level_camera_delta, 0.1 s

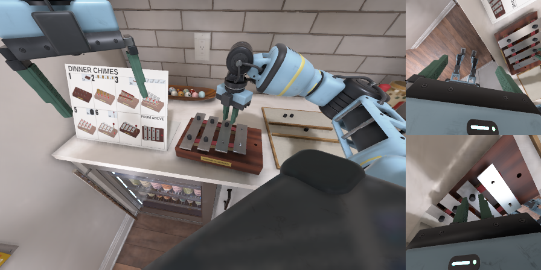R 101 321 411, 0 100 0, 71 0 -71, 24. L -166 121 211, 0 100 0, 86 0 51, 110. Base. Camera 439, 0 71 71, 100 0 0

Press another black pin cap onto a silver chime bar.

R546489505500495500503 L500500500 B500500500
